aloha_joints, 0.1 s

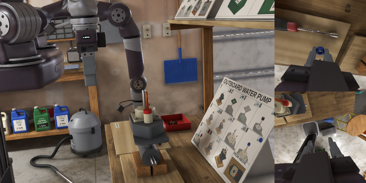R joints 30 -7 25 135 1 27 -30, 249 -294 384, 0 1 -100, 0 -100 -1, 55. L joints -8 76 16 84 -1 3 10, 429 137 47, 2 0 -100, 0 -100 0, 29. Torso joints 994. Base. Camera 267 -1110 533, 12 97 -23, 99 -14 -7
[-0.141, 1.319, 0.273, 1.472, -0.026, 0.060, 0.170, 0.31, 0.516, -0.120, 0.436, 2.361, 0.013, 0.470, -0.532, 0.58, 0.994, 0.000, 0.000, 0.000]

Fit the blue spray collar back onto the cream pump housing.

[-0.149, 1.160, 0.287, 1.599, -0.025, 0.085, 0.178, 0.00, 0.517, -0.121, 0.436, 2.362, 0.013, 0.469, -0.534, 0.58, 0.994, 0.000, 0.000, 0.000]
